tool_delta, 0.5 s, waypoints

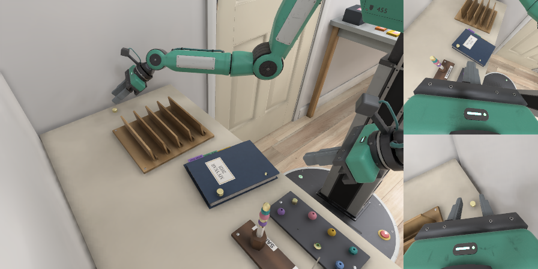R -325 550 820, -79 57 -21, -26 0 97, 41. L 208 396 360, -58 67 47, 63 0 77, 0. Base. Camera 617, -1 67 74, 100 2 0

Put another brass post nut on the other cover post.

R487499521500500500494 L500500500500500500501 B500500500
